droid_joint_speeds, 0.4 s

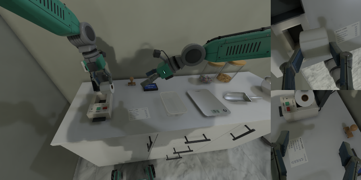R joints 120 46 58 118 -65 -24 -6, 494 -101 206, 26 71 -65, 90 -42 -9, 95. L joints 143 -4 19 93 2 -51 11, 514 108 187, -6 -16 -98, -8 -98 17, 53. Torso joints 329. Camera 127 -11 478, 73 -8 -68, -11 -99 0

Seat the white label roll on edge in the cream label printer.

[0.00, 0.00, 0.00, 0.00, 0.00, 0.00, 0.00, 0.18, 0.13, -0.16, -0.23, 0.22, -0.10, 0.17, 0.17, 0.63, 0.000]
